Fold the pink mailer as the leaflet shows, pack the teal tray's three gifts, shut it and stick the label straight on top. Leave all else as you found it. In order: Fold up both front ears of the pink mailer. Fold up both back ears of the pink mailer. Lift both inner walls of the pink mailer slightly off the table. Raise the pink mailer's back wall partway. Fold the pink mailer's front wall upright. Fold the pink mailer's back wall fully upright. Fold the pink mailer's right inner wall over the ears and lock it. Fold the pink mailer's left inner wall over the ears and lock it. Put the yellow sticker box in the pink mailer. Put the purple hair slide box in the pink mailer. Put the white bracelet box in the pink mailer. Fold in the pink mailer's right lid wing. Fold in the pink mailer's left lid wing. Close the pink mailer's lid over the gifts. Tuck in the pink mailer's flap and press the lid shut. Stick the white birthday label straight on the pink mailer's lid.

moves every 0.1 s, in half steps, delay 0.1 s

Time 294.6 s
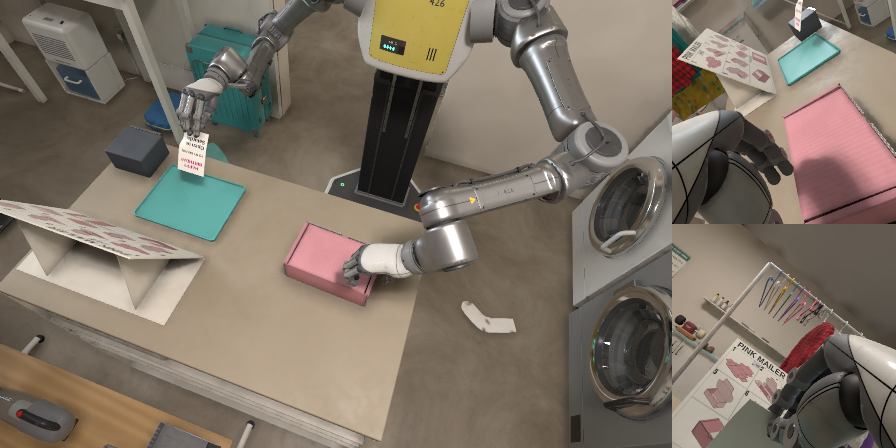C557 R424674429475564428479423439000t518544633i525556635m506557635r489553630e459687562 L530688341497600501598503480048t513481634i525417635m506417635r489416631e629628380

R592498445500500500500t498510497e530552431
R594500446t498510496e535554427
R593498448500500500500t498510496e540550423
R591498447t498510496r500501500e543548421
R592498445498500499500t498510496e548544417
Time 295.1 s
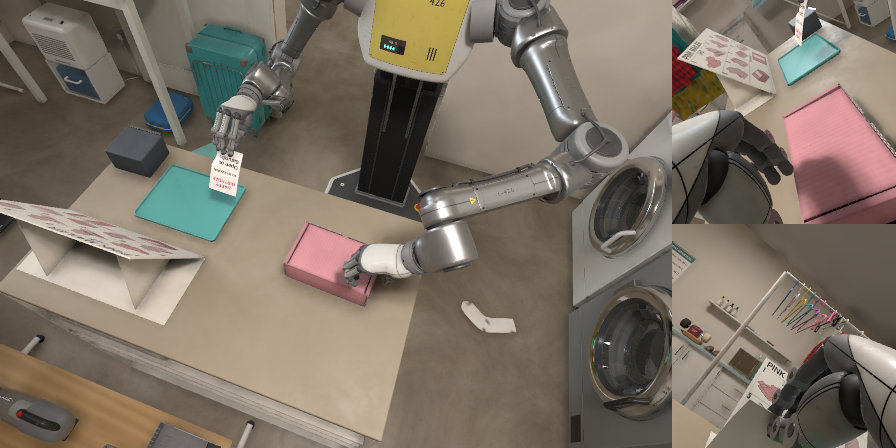C557 R448674415473564428478423439000t518544633i525556635m506557635r489553630e470701543 L531688341497600501598503480048t513481634i525417635m506417635r489416631e629627380

R592500445498502499500t498510497e556540417
R592498445t498510497e562532418
R592498445t498510497
R591500447t498510496m500495498e548518424
R591500447501500498500t497510496e512508425
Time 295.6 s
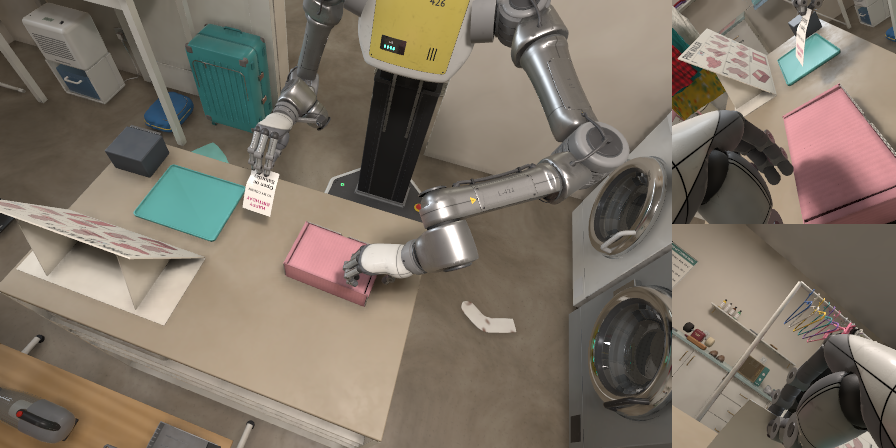C557 R472675400472564428477423440000t518544634i525556635m506557635r489554630e486709522 L531688341497600501598503480048t513481634i525417635m506417635r489416631e629628380

R589502446t497510496e496500424
R589504446500500500500t497510496e489496421 L499498502
R589506446t497511496e477492417
R588508447t497511496e473486412
R588510447t497511496e486482410
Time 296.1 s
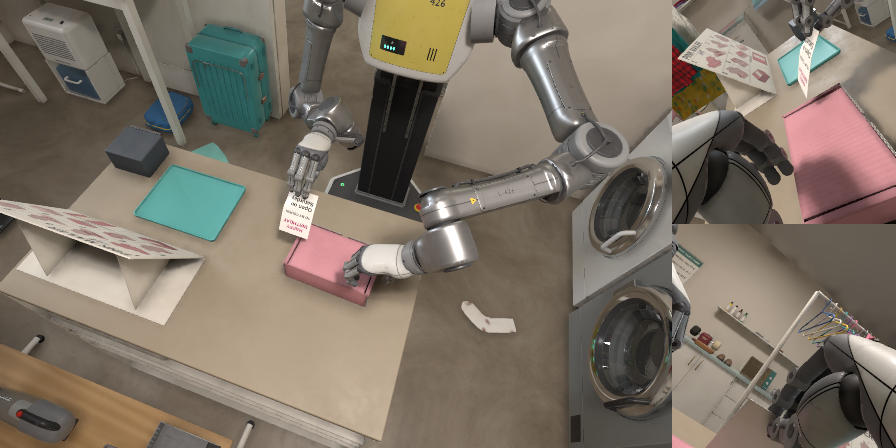C557 R496676385472564429477423440000t518544633i525556635m507557635r489554630e484708502 L531688341497600501598503480048t513481634i525417635m506417635r489416631e629628380

R588512447t497510496e488478404
R569508459t497510496e487478420
R533504481t497510496e489486457
Rt497511497m500496498e496494488
Rt497511497
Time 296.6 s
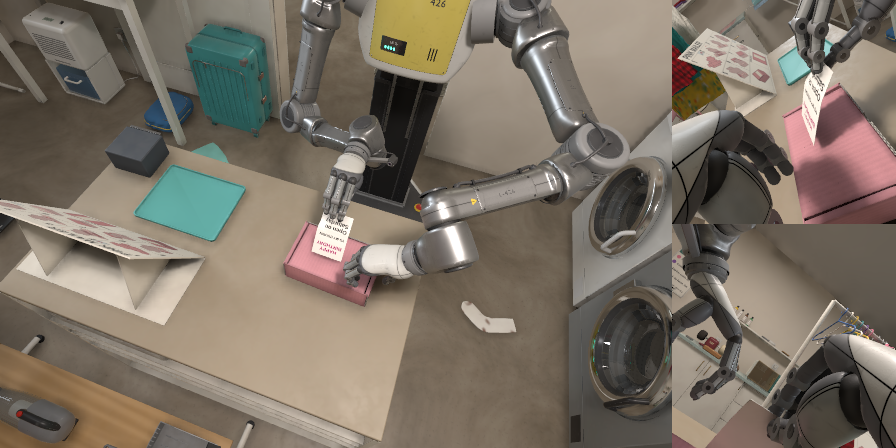C557 R512679374472564429477423440000t518544633i525556635m507557635r489554630e482704487 L531688341497600501598503480048t513481634i525417635m506417635r489416631e629627380

Rt497511497
Rt497510496
Rt497510496
R496500502t497510496
Rt497510496
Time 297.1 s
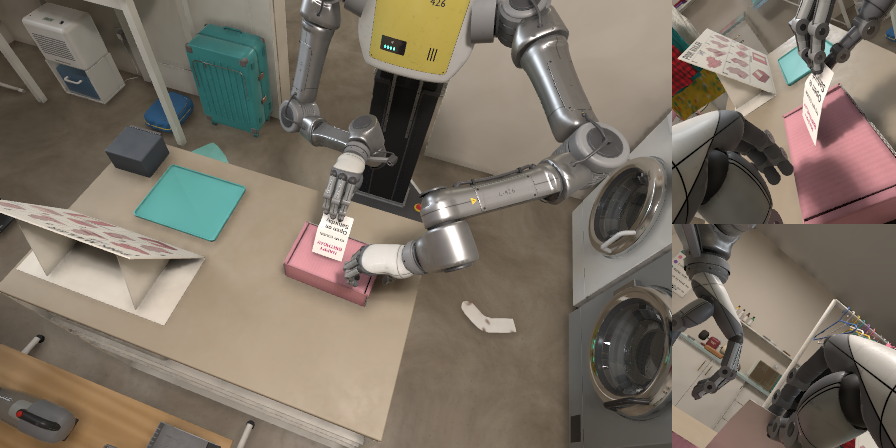C557 R512678375472564429477423440000t518544634i525556635m507557635r489554630e482704487 L531688341497600501598503480048t513481634i525417635m506417635r489416631e629628380

Rt497510496
Rt497510496
Rt497510496
R498500499t497510496
R492504483498504499500t497510496e495494482
